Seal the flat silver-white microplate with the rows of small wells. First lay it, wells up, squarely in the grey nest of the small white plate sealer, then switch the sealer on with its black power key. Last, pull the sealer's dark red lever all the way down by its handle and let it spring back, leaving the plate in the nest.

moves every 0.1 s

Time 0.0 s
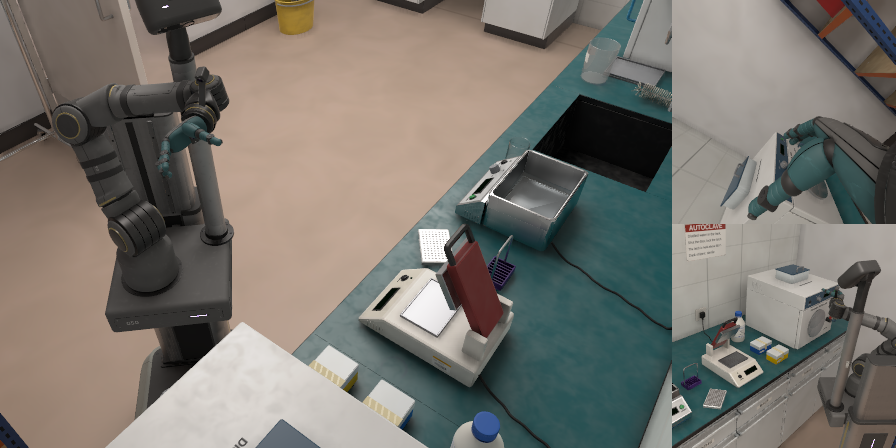C544 R435646446550490414417521449081t513490603i518589604m503590605e359669509

R499500498
Rm500499500
Ri498500500m500484499
Ri496500500m500463488
Ri496500500m501452468
Ri497500500m502462462
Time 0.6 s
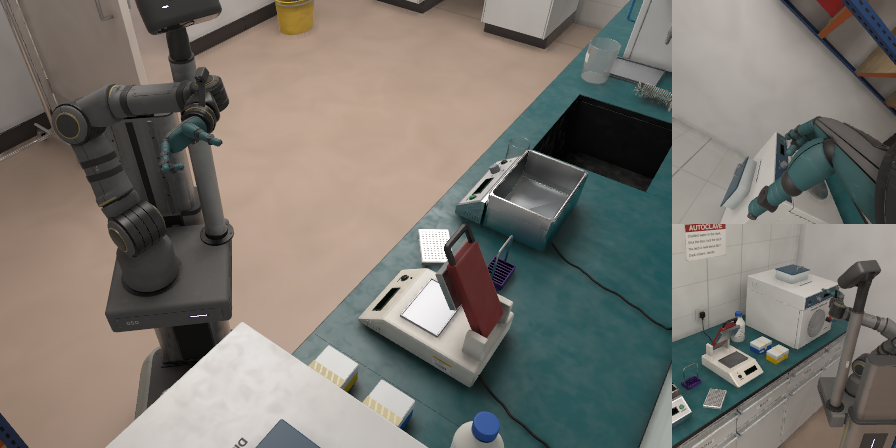C544 R435646446550490414417521449070t513490603i515589604m504555595e359669509

Rm502482471
hold
Rm500498494
Rt500501500i501501500m500498497
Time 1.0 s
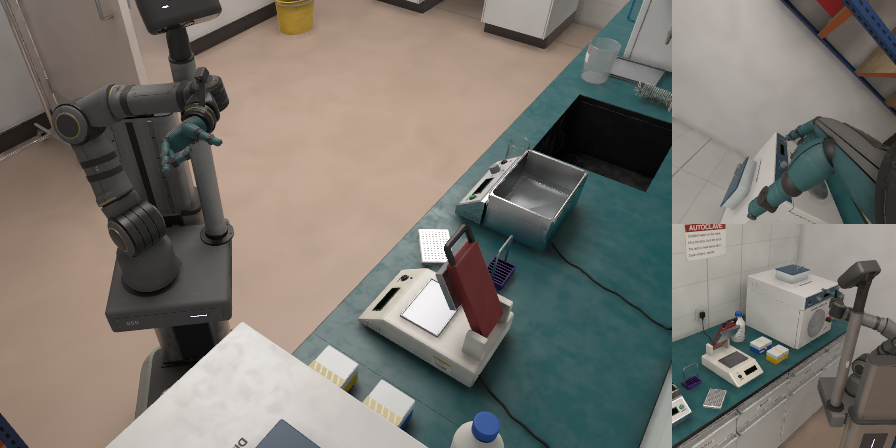C544 R435646446550490414417521449061t513490603i513589604m505537566e359669509

Rt499492497i505510496m499498492
Rt499486494m499499492
Rm499499492
Rm500499494
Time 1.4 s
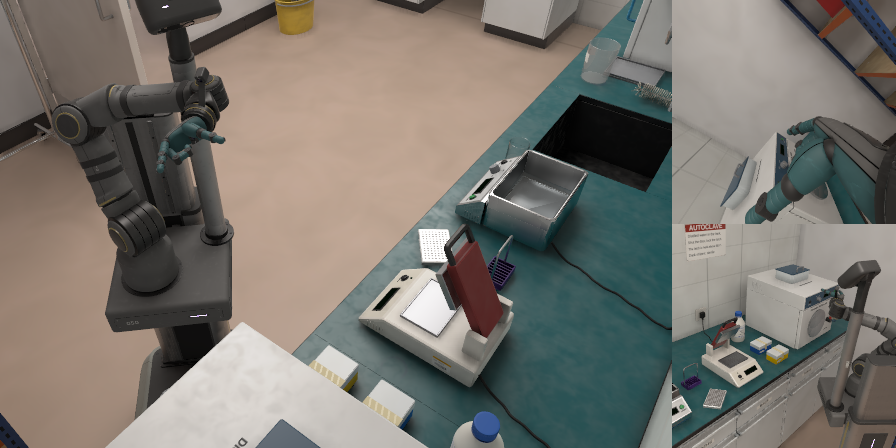C544 R435646446550490414417521449072t512482600i518598600m504535557e359669509

hold
hold
hold
hold
Ri501500500
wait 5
R499499497
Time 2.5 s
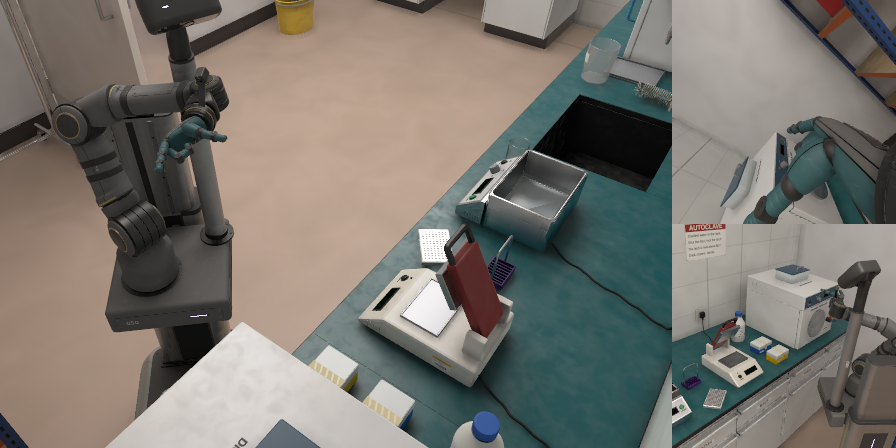C544 R435646446550490414417521449076t512478598i519598600m505534553e359669509

hold
hold
hold
R501501499
R507504500500498501500
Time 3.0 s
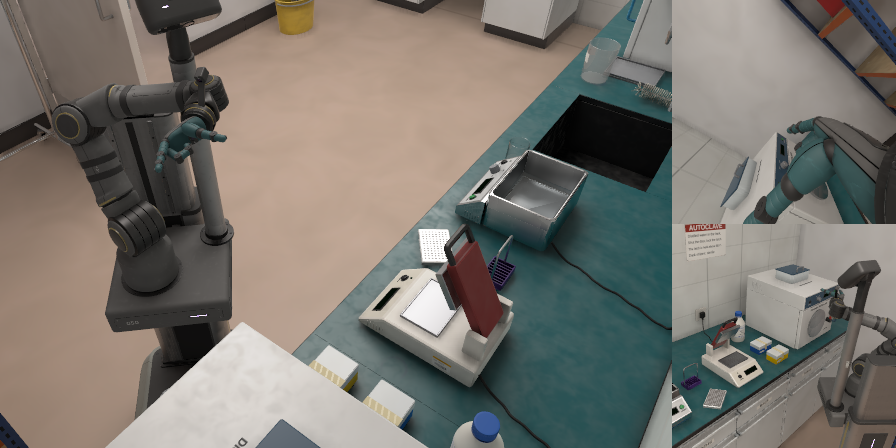C544 R435646446550490414417521449076t512478598i519598600m505534553e359669509

R516509501499495503500
R529517503498491505500
R541524505498487507500
R549529507498485509500
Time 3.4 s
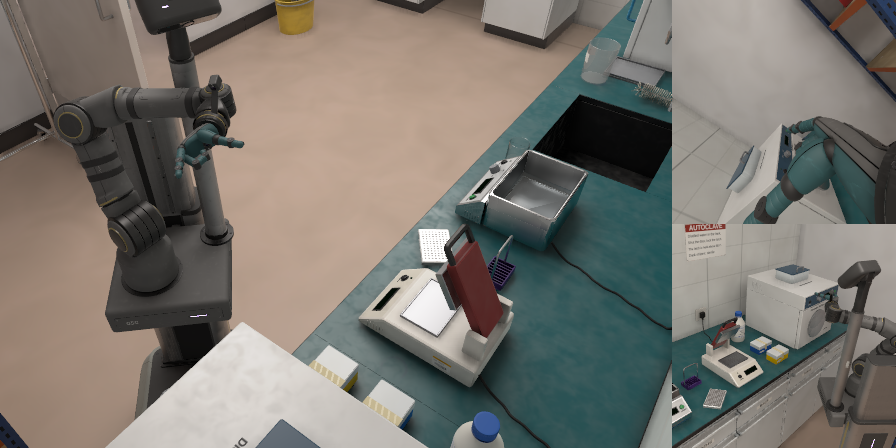C544 R444651447558491419421515441076t512478598i519599600m505534553e362667507

R552530508497483509500
R553531509497483509500
R554531510497483509500
R554532511497483510500
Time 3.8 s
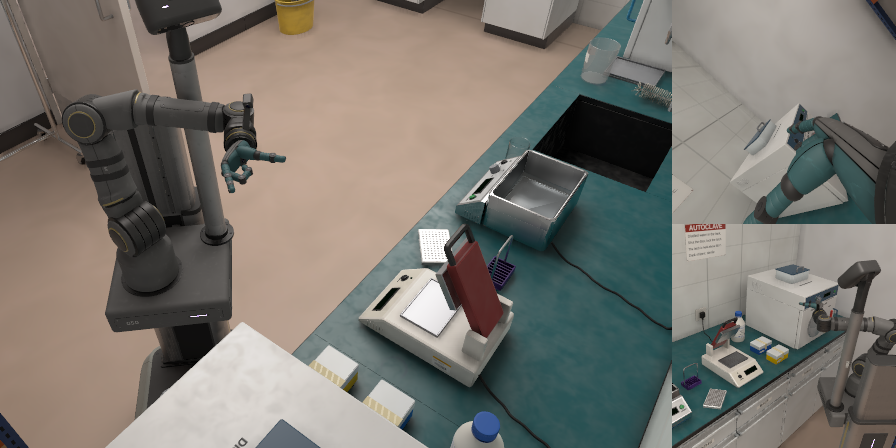C544 R464662451574496433433504426077t512477598i519599600m505534553e369664502

R553532511497483510500
R552531512497482510500
R552531514497482510500
R552531516498482510500
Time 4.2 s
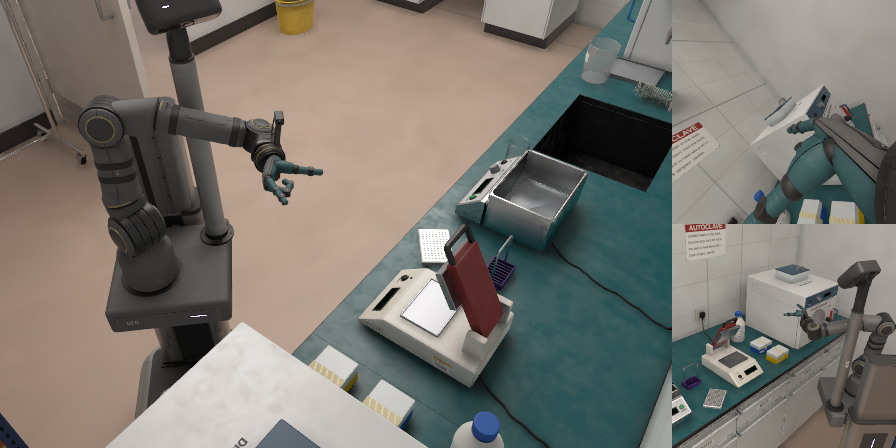C544 R484674456586504449450494414077t512477598i519599600m505534553e380661495

R552532517498482510500
R551532518497482510500
R550532520497481510500
R549532521497481510500
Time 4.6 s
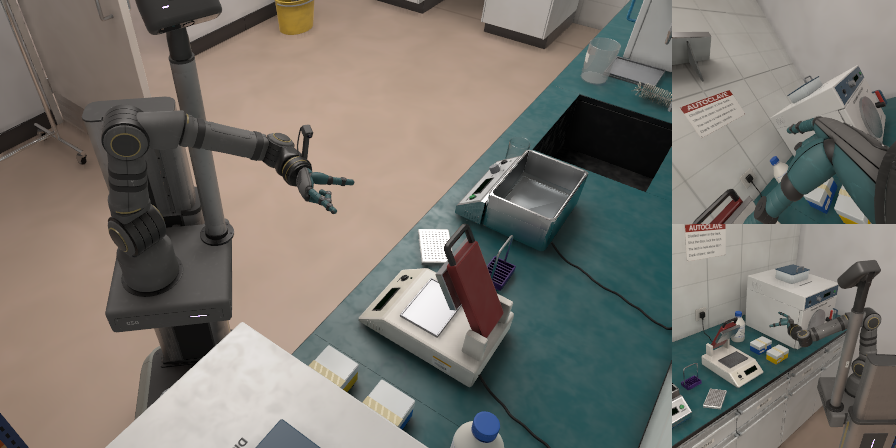C544 R503686464594514469470486405077t512477598i519599600m505534553e394661484

R549532522497481510500
R548533523497481510500
R547534524497481510500
R545534525497480511500
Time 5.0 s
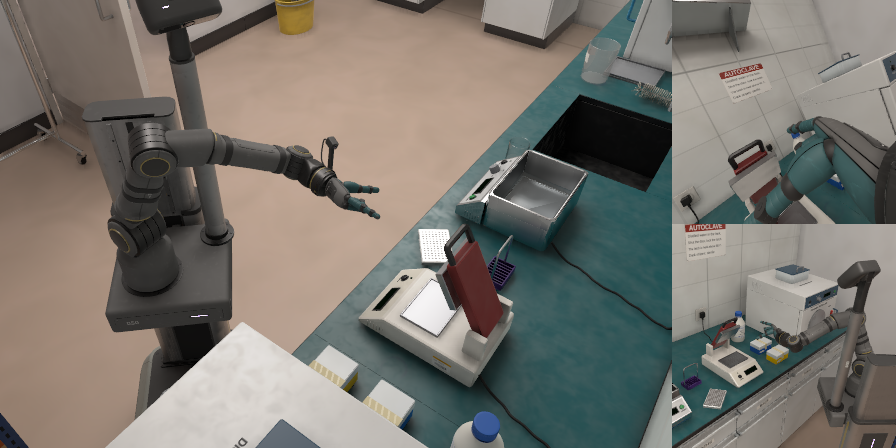C544 R521698473596526489494481402077t512477598i519599600m505534553e408666475

R543534525497480511500
R541534526497480511500
R539534526497480511500
R537534526498480511500
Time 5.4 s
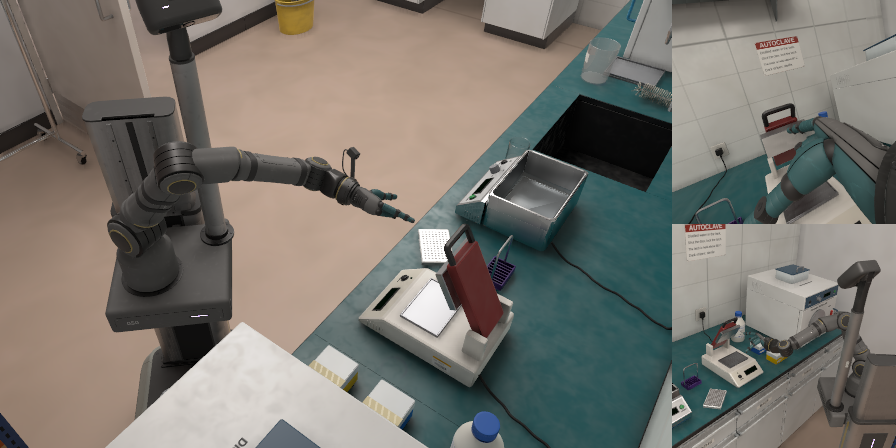C544 R536711483591539511521479405077t512477598i519599600m505534553e420674471

R535534525498480511500
R533534525498480511500
R530534525497480511500
R527534525497480510500
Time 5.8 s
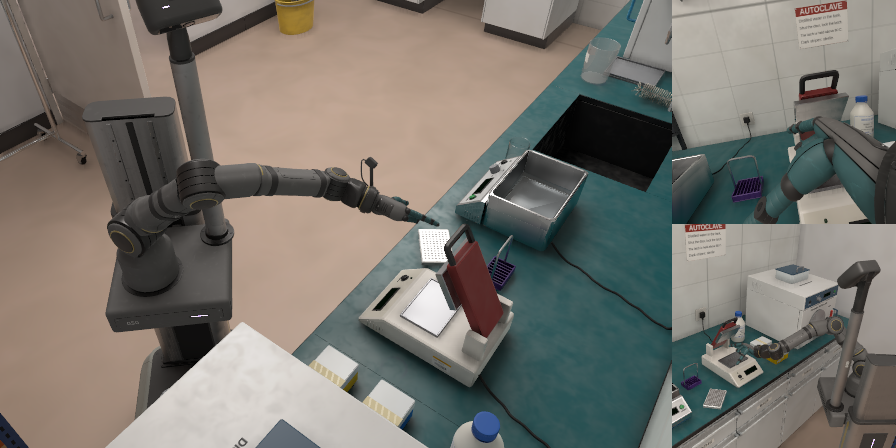C544 R548725493580552531546481413077t512477598i519599600m505534553e430683470

R525534525498480510500
R523535523498481511500
R521534522498481511500
R519534522498481511500
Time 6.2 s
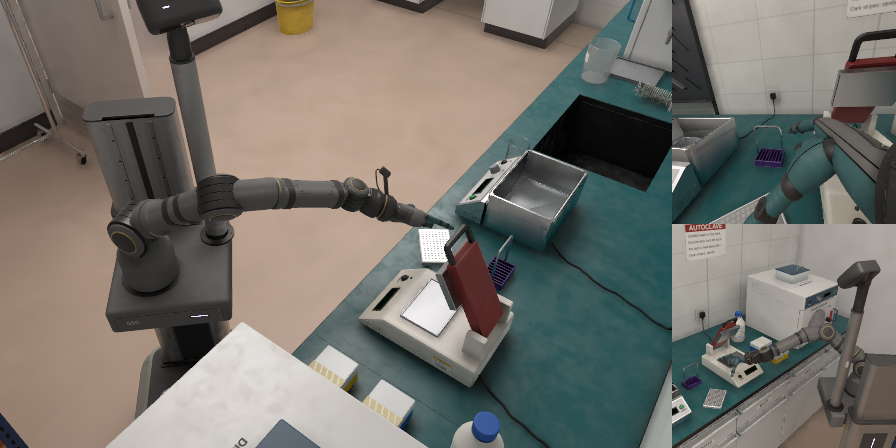C544 R556738503562563546567487427077t512477598i519599600m505534553e438693471

R517536521498481510500
R514541519498482509500
R512546515499485508500
R507542509499490505500
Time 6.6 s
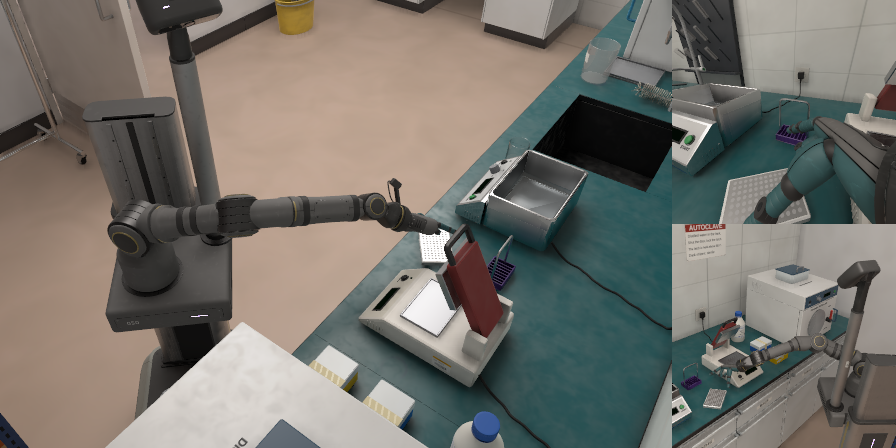C544 R561753511543571556582495443077t512477598i519599600m505534553e445709474

R503533504
R500518500500498500500
hold
hold
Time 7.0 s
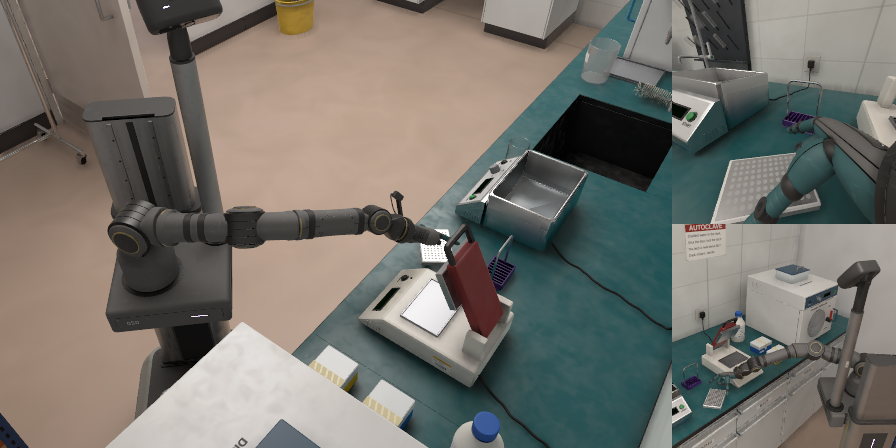C544 R562762512539572558585497447077t512477598i519599600m505534553e446716475

R499499499500500500500
hold
hold
R502506501
R505514503500501501500
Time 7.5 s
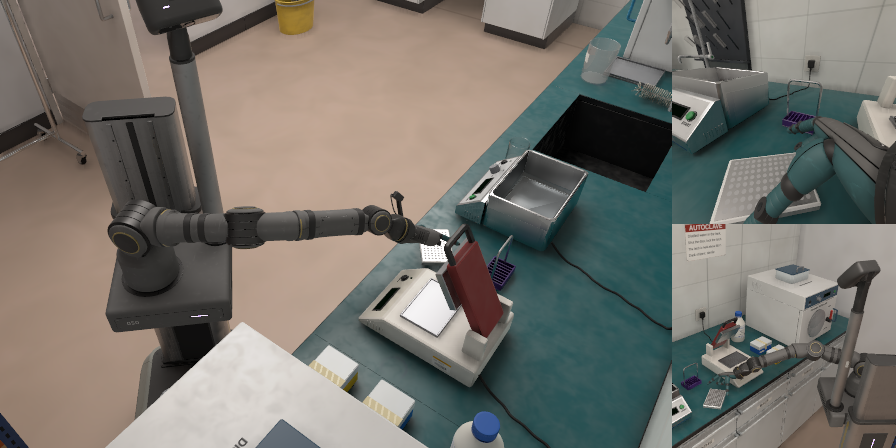C544 R563762512539572558585497447077t512477597i519599600m505534553e447717475

R507521503
R506524502
R503522500
R500518500
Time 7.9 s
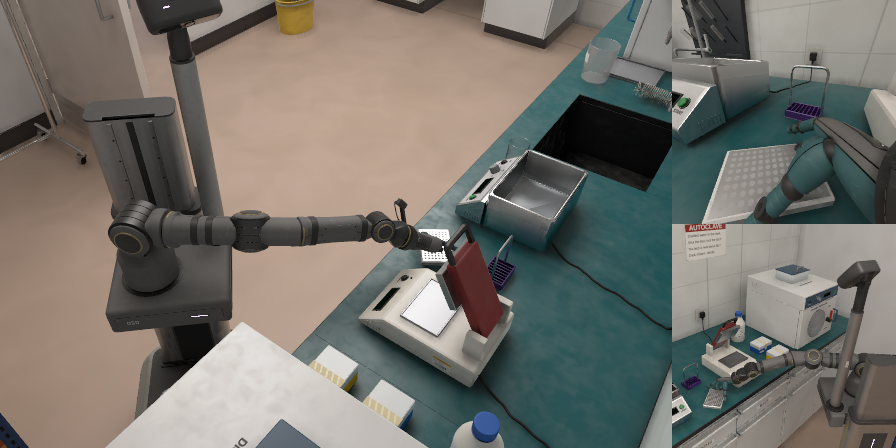C544 R565771513538572558585498447077t512477597i519599600m505534553e448726482

R499510500
hold
R499500499
hold
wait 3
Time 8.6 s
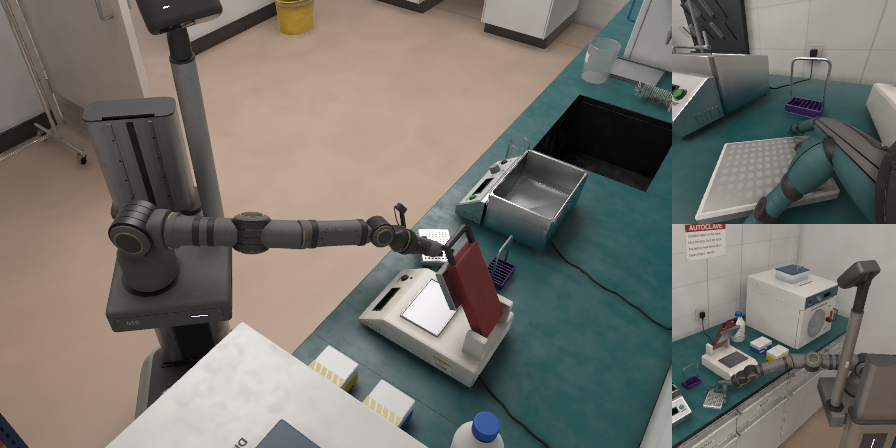C544 R565774513538572557585498447077t512477597i519599600m505534553e448728483

R498498500
hold
hold
R499498499
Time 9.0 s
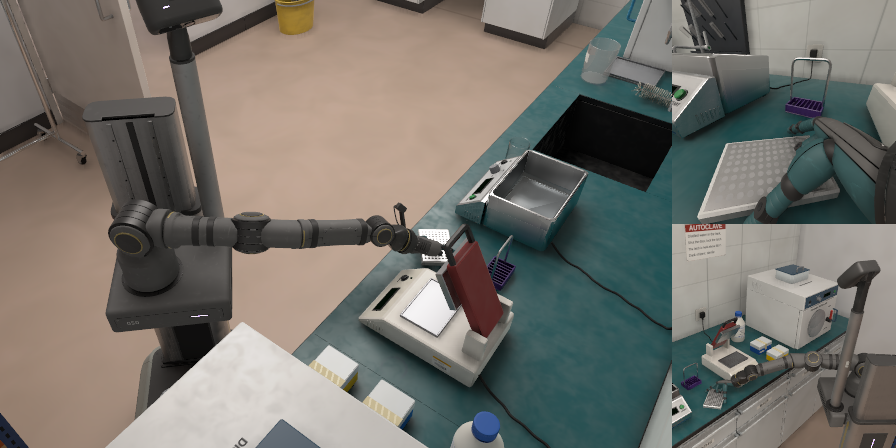C544 R565774513538572557585498447077t512477597i519599600m505534553e448728482

hold
hold
R496499499499500501500
R491500498
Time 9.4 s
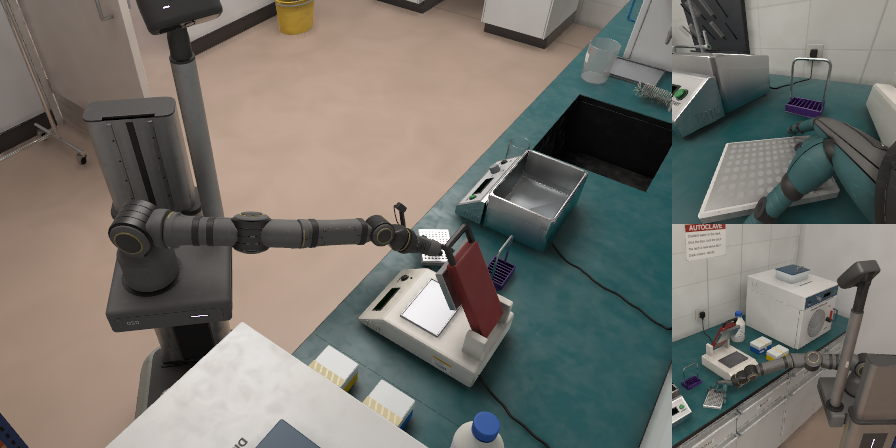C544 R565773513538573557585498447077t512477597i519599600m505534553e448728482

R485499496498500501500
R480500496498499502500
R477500495497499503500
R476500495497499503500
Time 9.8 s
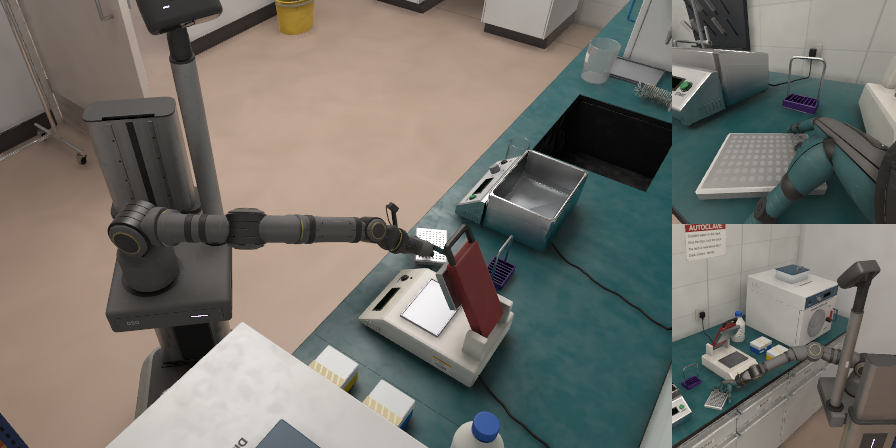C544 R558774512536575555585498447078t512477597i519599600m505534553e447718475

R477500494497499503500i499500500
R478500495498499503500
R480500495498500503500i498500500
R482499497498500503500
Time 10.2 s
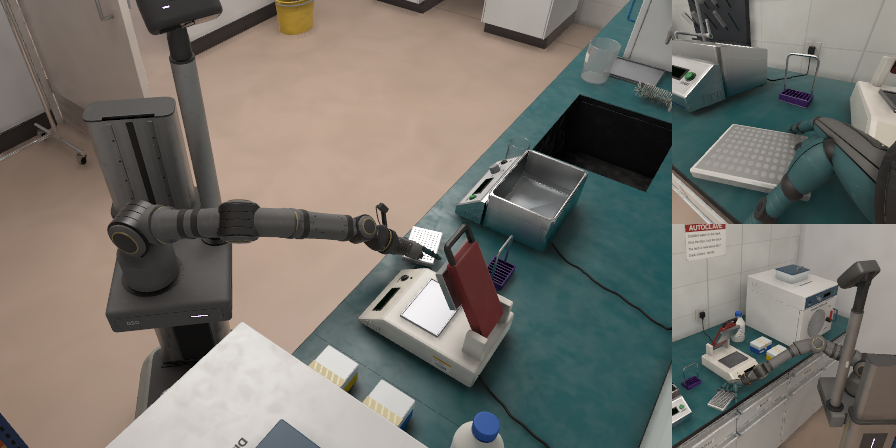C544 R551774511533578553585499448078t512477597i518599600m505534553e444709472

R488499497i500499500
R493499499
Ri501500500
hold
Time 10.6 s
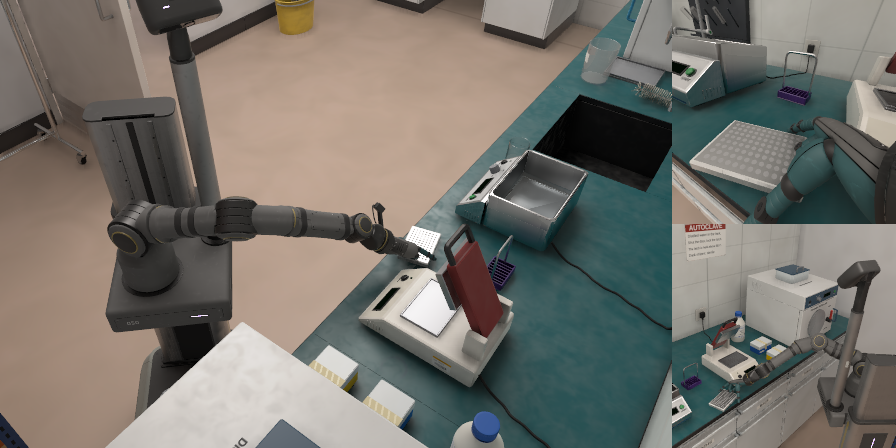C544 R549774510532579552585500448077t512477597i519599600m505534553e443706471

hold
R505499502500498500500
R511499505500495500500
R512499509500493500500
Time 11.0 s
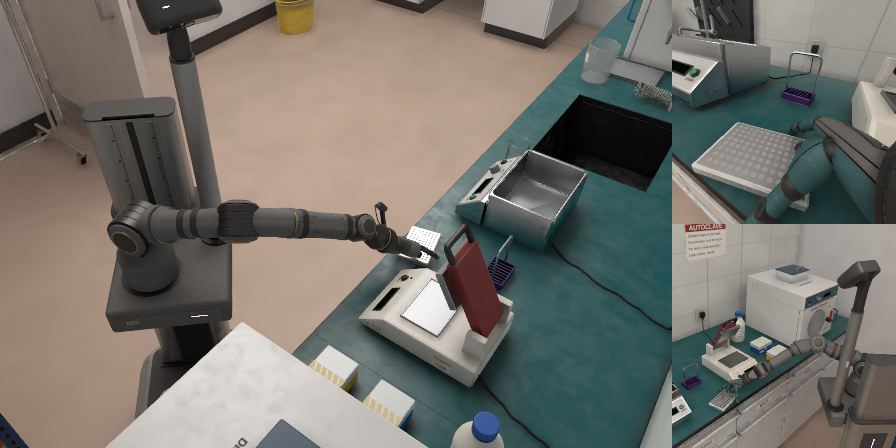C544 R551774512530579553587500451078t512477597i519599600m505534553e444709471

R510498511500492500500
R507498512500493500500
R506498510500493500500
R503499506
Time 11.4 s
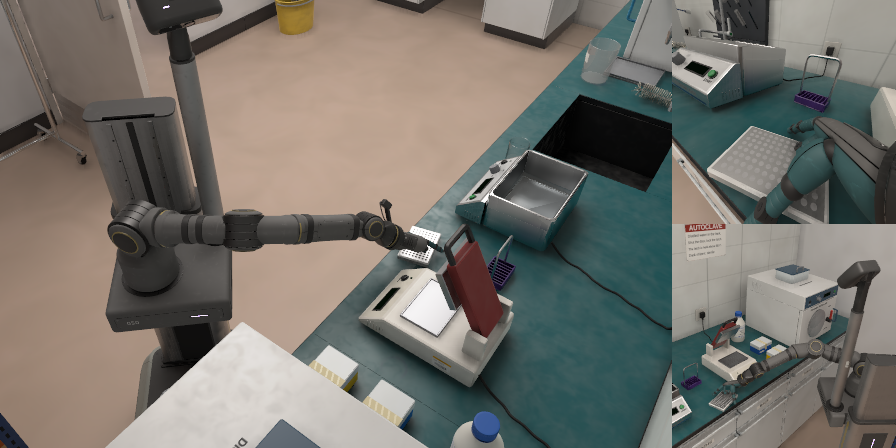C544 R554774516525579555591500459078t512477597i519599600m505534553e446716472

hold
hold
hold
Rt501515507i494488505m501503509
Rt501517507i494486505
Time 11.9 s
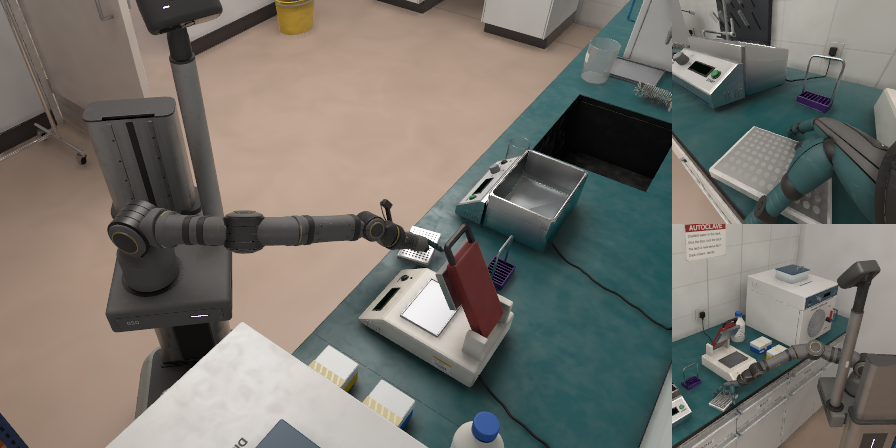C544 R554774516524579556592500460070t512482600i516594602m505535557e446717472

Rt501516506
Ri498494502m500501503
Rt500504501i500493502
Rt499508502i500486503m500500498
Rt499513503i500481504m500500497
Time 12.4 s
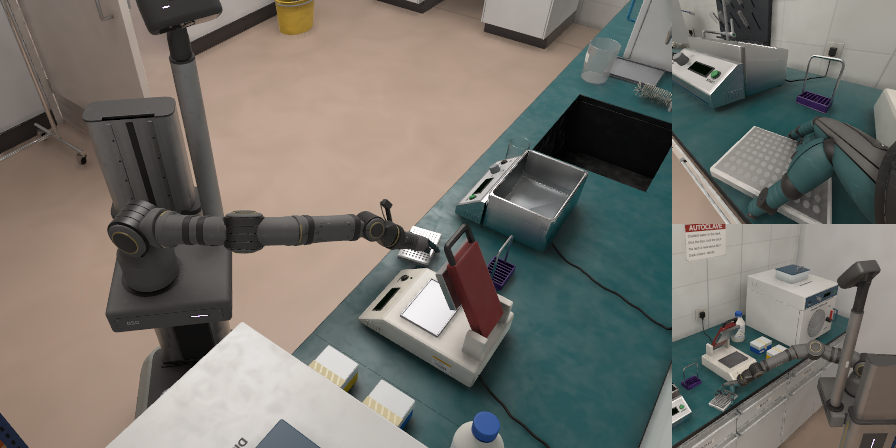C544 R554773516525579556591500460060t513490603i513587605m506537562e446717472

Rt499515503
Rt500516504m500500497
Rm500500497
hold
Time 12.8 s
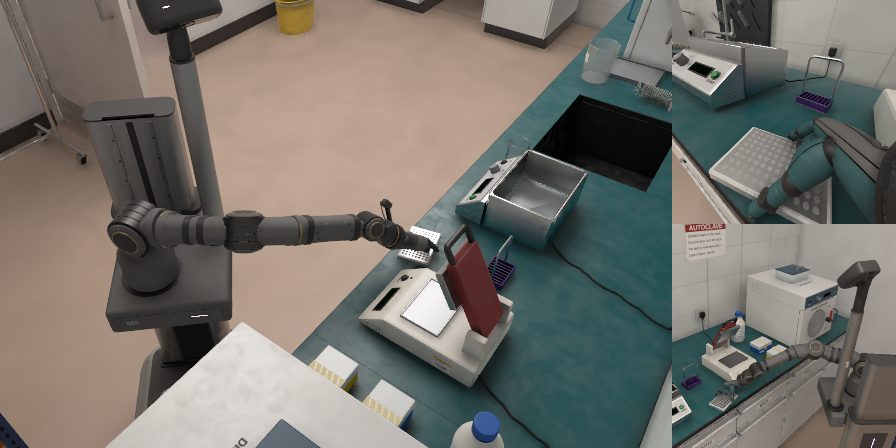C544 R554773516525579556591500460060t513489603i513585605m506537558e446717472

hold
Rt499516504i500485503m500500497
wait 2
Rm500500498
hold
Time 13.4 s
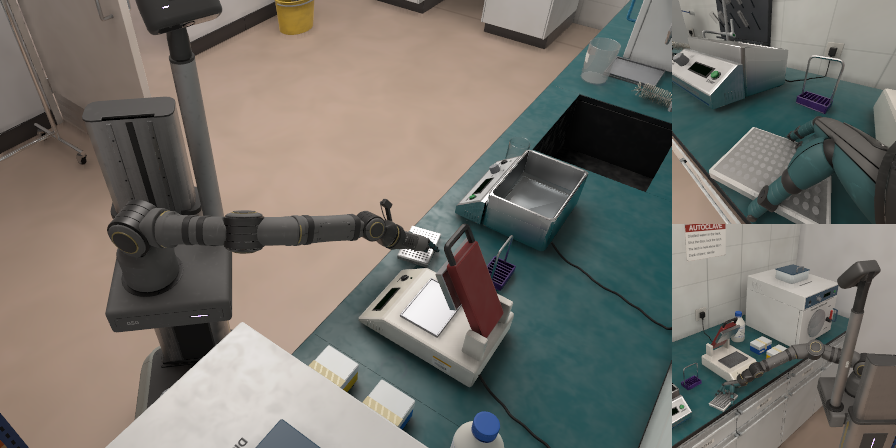C544 R554773516525579556592500460061t513488603i513586605m506537554e446717472

hold
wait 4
R499491499
R499481496
R500465486500502499500
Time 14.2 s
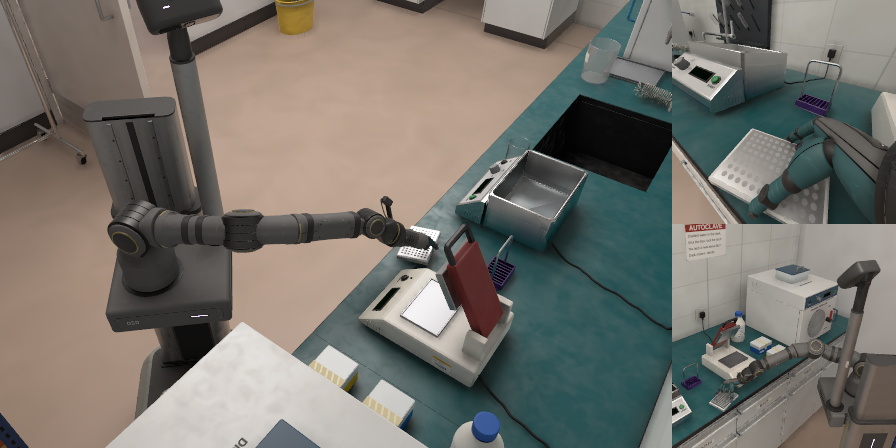C544 R554769515525579556591500459049t512496605i513577607m506537553e446716472

R499456474500503500500t500514503i500486502m500501499
R500451463500505500500t501507501i500493500
R499454455500506500500
R499465458500506500500t500494498i499512498m500499510
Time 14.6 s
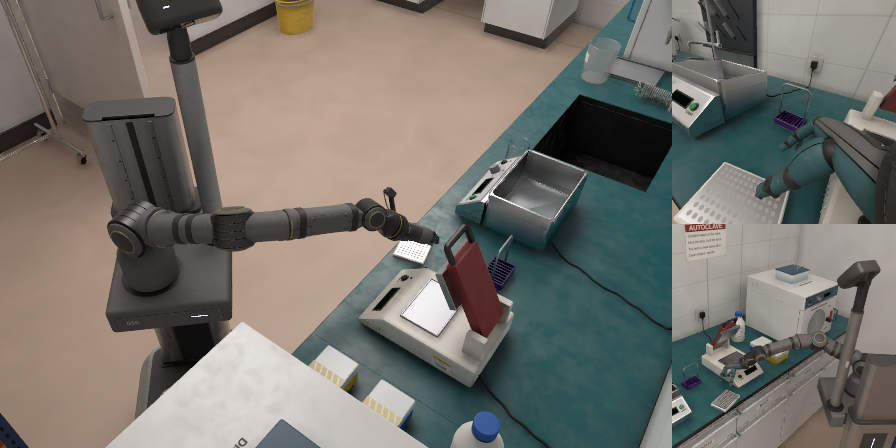C544 R554753502528579554589500454034t513506607i513567608m506538552e442708465

R499481473t500494499i500511499m500499510
Rt500489498i500513498
Rt500495499
R499499499t500503500i500498500m499500500
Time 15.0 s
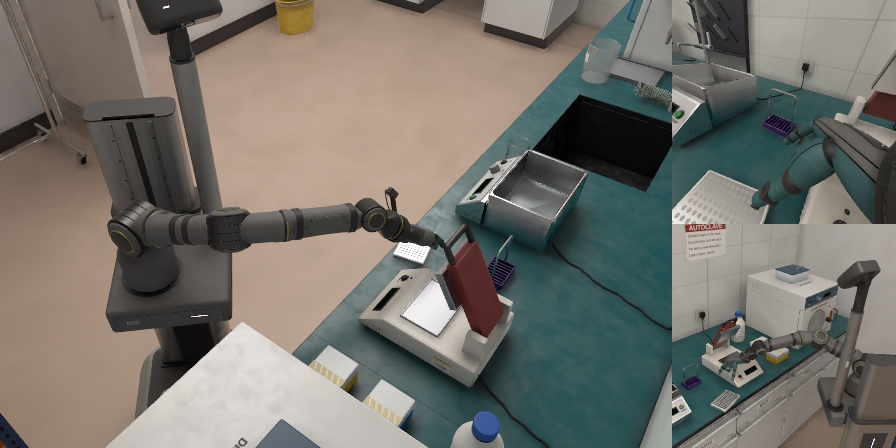C544 R554750498529579553588500452050t513497605i513581606m506537562e441706462

Rt500511501i500490501m500500497
Rt499505501i501495501m499497499
Rt498488497i504508499m499499496
Rt498485497i503508499m499499496
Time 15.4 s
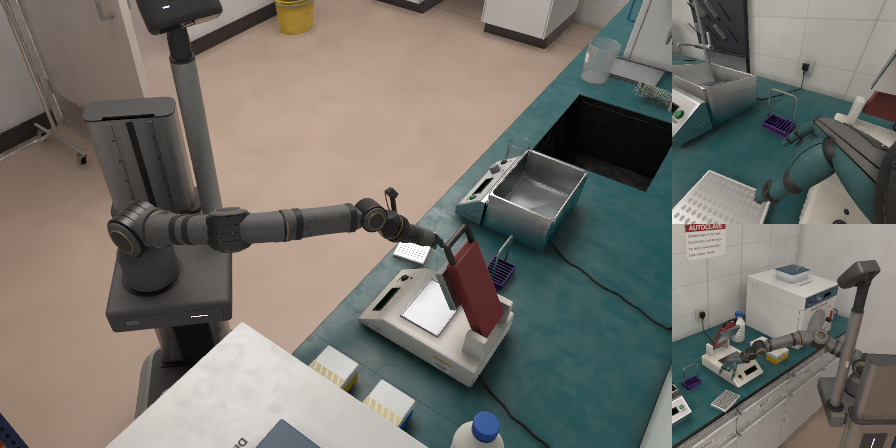C544 R554750498529579553588500452047t512498605i515580607m504535559e441706462

Rt498485496i504508499m500500496
Rt499489496i503507498m500499497
Rt499490496i502507498m500499497
Rm500499497
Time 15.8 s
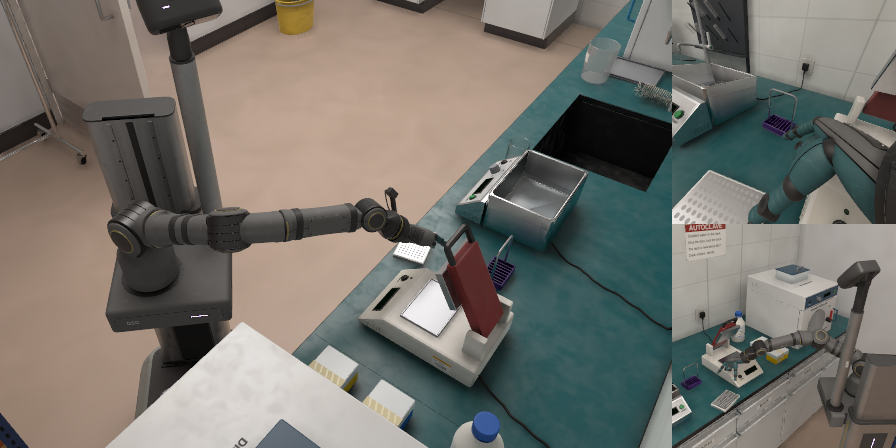C544 R554750498529579553588500452064t510484601i518586605m504534555e441706462

hold
Rt499497499
Ri500503499
Ri500503499
Ri500503499
